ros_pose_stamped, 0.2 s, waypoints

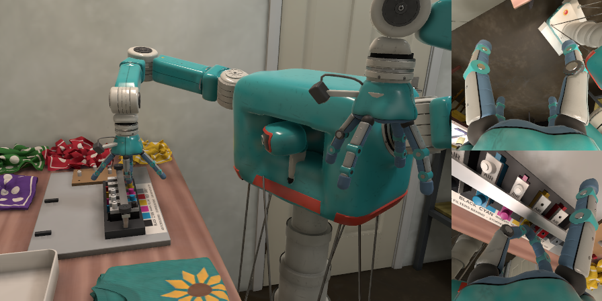R 377 -320 88, 0 1 -100, -55 -83 -1, 0, tips 0 -3 121, 91 0 113, 0 4 121, -90 0 113. L 317 333 300, 1 1 -100, 0 -100 -1, 126, tips 0 73 123, 73 0 123, 0 -73 123, -73 0 123. Base. Camera 817 598 488, -62 -73 -30, -77 64 3
right_pose: {position: {x: 0.3770, y: -0.3199, z: 0.0879}, orientation: {x: -0.957, y: 0.290, z: 0.000, w: 0.006}}
right_gripper: {position: 0.0000}
right_thumb: {thumb_x: 0.0000, thumb_y: -0.0028, thumb_z: 0.1211}
right_index: {index_x: 0.0906, index_y: 0.0000, index_z: 0.1133}
right_middle: {middle_x: 0.0000, middle_y: 0.0036, middle_z: 0.1214}
right_ring: {ring_x: -0.0905, ring_y: 0.0000, ring_z: 0.1134}
left_pose: {position: {x: 0.3172, y: 0.3326, z: 0.3002}, orientation: {x: -1.000, y: 0.001, z: -0.004, w: 0.004}}
left_gripper: {position: 0.1261}
left_thumb: {thumb_x: 0.0000, thumb_y: 0.0727, thumb_z: 0.1231}
left_index: {index_x: 0.0728, index_y: 0.0000, index_z: 0.1231}
left_middle: {middle_x: 0.0000, middle_y: -0.0728, middle_z: 0.1231}
left_ring: {ring_x: -0.0728, ring_y: 0.0000, ring_z: 0.1231}
base: {forward: 0.0000, left: 0.0000, turn_left: 0.000}

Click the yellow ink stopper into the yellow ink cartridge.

right_pose: {position: {x: 0.3770, y: -0.3193, z: 0.0922}, orientation: {x: -0.957, y: 0.290, z: 0.000, w: 0.005}}
right_gripper: {position: 0.0001}
right_thumb: {thumb_x: 0.0000, thumb_y: 0.0240, thumb_z: 0.0974}
right_index: {index_x: 0.0852, index_y: 0.0000, index_z: 0.1173}
right_middle: {middle_x: 0.0000, middle_y: -0.0331, middle_z: 0.0824}
right_ring: {ring_x: -0.0850, ring_y: 0.0000, ring_z: 0.1173}
left_pose: {position: {x: 0.3166, y: 0.3326, z: 0.3009}, orientation: {x: -1.000, y: 0.001, z: -0.004, w: 0.004}}
